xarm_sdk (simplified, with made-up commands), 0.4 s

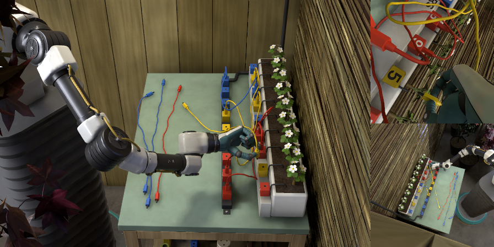R 364 -675 165, 22 -96 -16, 97 23 -2, 0, tips 19 35 106, 18 57 109, 6 45 63, -10 43 56, -22 42 51. Base. Camera -593 -1267 1242, 55 52 -65, 66 -75 -4
arm.set_servo_cartesian([364.1, -675.0, 164.6, -172.8, 80.5, 110.4])
arm.set_gripper_position(2)
arm.move_thumb(18.9, 35.4, 106.3)
arm.move_index(18.4, 56.6, 108.7)
arm.move_middle(6.4, 44.7, 62.7)
arm.move_ring(-9.8, 43.3, 55.7)
arm.move_little(-22.0, 41.6, 50.8)
base.move(0.0, 0.0, 0.0)

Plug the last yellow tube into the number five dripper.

arm.set_servo_cartesian([376.0, -686.4, 149.2, -180.5, 76.8, 108.2])
arm.set_gripper_position(0)
arm.move_thumb(20.9, 58.4, 90.3)
arm.move_index(23.9, 34.2, 91.3)
arm.move_middle(6.4, 44.4, 63.3)
arm.move_ring(-9.9, 43.5, 55.6)
arm.move_little(-21.4, 41.1, 51.3)
base.move(0.0, -0.2, 0.0)
